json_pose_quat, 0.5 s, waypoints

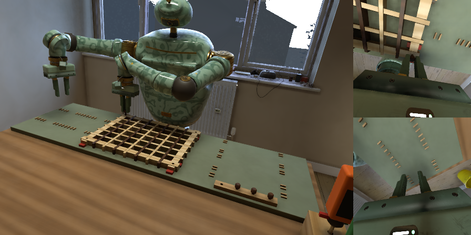R 480 -359 905, 0 0 -100, 93 -36 0, 30. L 368 -116 842, 0 0 -100, 0 -100 0, 13. Base. Camera 1196 416 1231, -87 -30 -39, -36 93 8
{"right": {"position": [0.480, -0.359, 0.905], "rotation": [0.001, 0.824, 0.567, 0.002], "gripper": 0.030}, "left": {"position": [0.368, -0.116, 0.842], "rotation": [0.000, -1.000, 0.002, -0.001], "gripper": 0.013}, "base": [0.000, 0.000, 0.000]}

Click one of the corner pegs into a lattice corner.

{"left": {"position": [0.368, -0.116, 0.832], "gripper": 0.000}}
